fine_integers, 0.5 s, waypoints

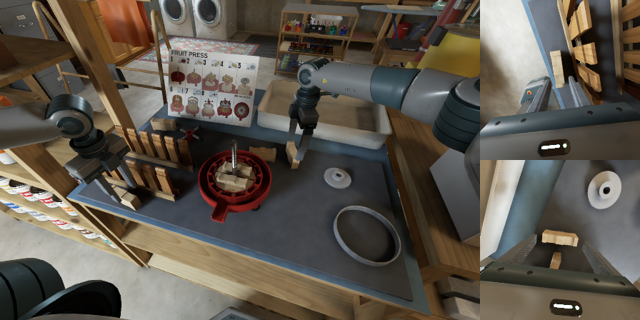R 719 -10 90, 0 0 -100, -95 -32 0, 120. L 369 451 89, 0 0 -100, 99 -17 0, 46. Base. Head 17 46. Camera 132 26 583, 66 20 -72, 29 -96 0
71926,-1001,8979,-25507,18326,-7,11958,36859,45111,8901,23982,20271,-10,4613,0,0,0,2900,8019

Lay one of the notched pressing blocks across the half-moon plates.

71834,-781,5209,-25600,18223,-6,11958,36881,45099,8870,23983,20268,-13,4613,1,9,-4,2893,8017
